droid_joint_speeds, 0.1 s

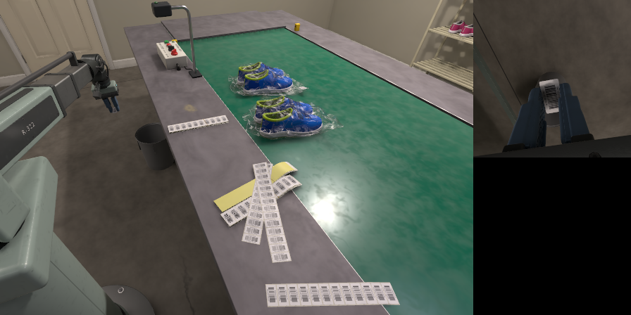R joints -69 84 99 112 -2 -78 -14, 317 679 711, 7 8 -99, -99 12 -6, 19. Camera 409 -478 1339, 30 68 -67, 91 -40 1

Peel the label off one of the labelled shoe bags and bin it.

[-0.05, -0.36, 0.116, 0.114, -0.04, 0.52, 0.04, 0.86]
